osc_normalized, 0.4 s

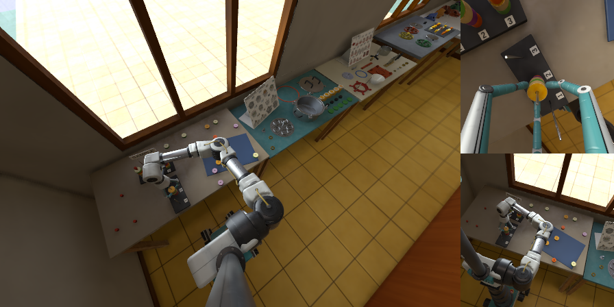R 475 128 98, 0 0 -100, -88 -47 0, 42, tips 0 -28 199, 24 14 199, -23 13 199. Base. Camera 36 -40 1094, 40 -27 -88, -55 -83 0

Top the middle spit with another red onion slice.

[-0.002, -0.042, 0.227, 0.000, 0.000, 0.000, 0.42, 0.000, -0.024, 0.000, 0.027, 0.015, 0.000, -0.034, 0.017, 0.001, 0.000, 0.000, 0.000]
